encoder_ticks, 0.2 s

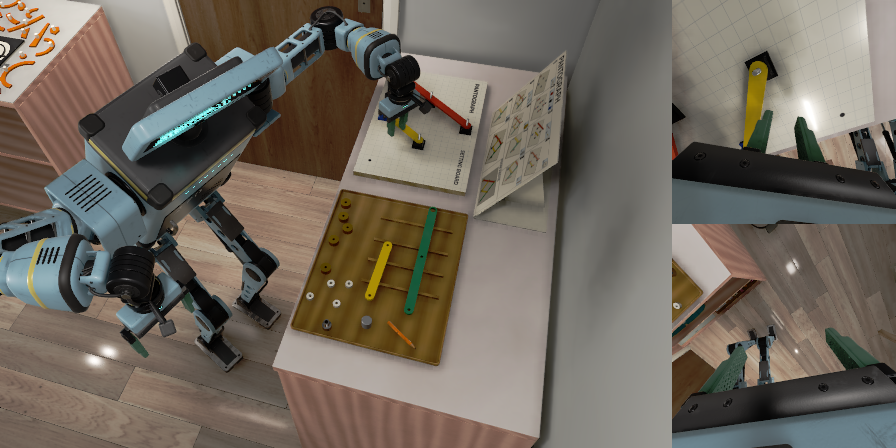R joints 19 125 30 118 126 -86 40, 394 -338 236, 0 0 -100, 0 -100 0, 110. L joints 120 97 -84 115 -88 97 3, 354 526 77, -4 2 -100, -25 -97 0, 32. Torso joints 345. Base. Camera 994 -493 1239, -39 45 -80, 78 62 -4
2264,3465,2391,3395,3486,1070,2504,110,3412,3156,1096,3354,1048,3150,2082,32,345,0,0,2048

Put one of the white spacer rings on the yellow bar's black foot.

2264,3465,2391,3395,3486,1070,2504,110,3398,3101,1114,3408,1060,3146,2193,32,345,0,0,2048
